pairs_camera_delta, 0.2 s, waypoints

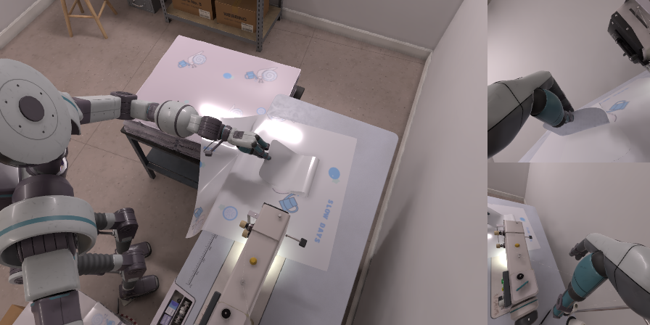R -25 400 700, 3 48 88, 94 -31 14, 119, tips 21 -14 152, 30 130 154, 6 130 155. L 91 -25 1389, 74 51 43, -59 18 79, 0, tips 19 -48 154, 26 -62 154, 9 -55 79. Camera 1303, -2 -48 -88

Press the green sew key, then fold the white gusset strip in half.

R: position x=+0 y=+0 z=+0 rotation rx=-0.1 ry=-0.1 rz=+0.1 | L: position x=-9 y=+10 z=+18 rotation rx=+0.0 ry=-0.1 rz=+0.0 grip=+1 thumb thumb_x=+4 thumb_y=-18 thumb_z=-6 index index_x=+2 index_y=+15 index_z=-6 middle middle_x=+0 middle_y=+0 middle_z=+0
